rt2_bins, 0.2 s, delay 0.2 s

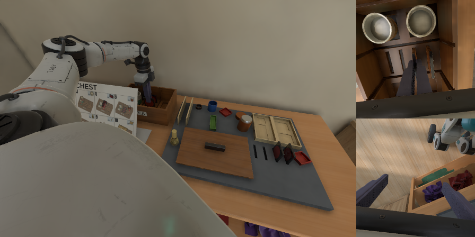R 250 -351 302, 0 0 -100, 0 100 0, 128. L 422 649 64, 0 -1 -100, 82 57 -1, 6. Base. Head 49 44. Camera 124 62 532, 47 54 -69, 75 -66 0

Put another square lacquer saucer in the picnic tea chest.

0 128 128 128 128 128 128 0 128 128 128 128 128 128 213 128 128 128 128 128
